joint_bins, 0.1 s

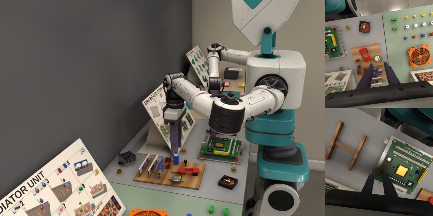R joints 96 27 -110 129 -97 73 -95, 295 -79 51, 1 1 -100, -29 96 0, 27. L joints 105 71 -97 122 98 -94 51, 370 310 167, 0 0 -100, 0 100 0, 40. Torso joints 399. Base. Camera 82 1303 722, 30 -88 -36, -95 -31 -3

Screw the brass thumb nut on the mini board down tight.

128 128 127 127 129 126 82 53 128 128 128 128 128 128 128 79 128 128 128 128
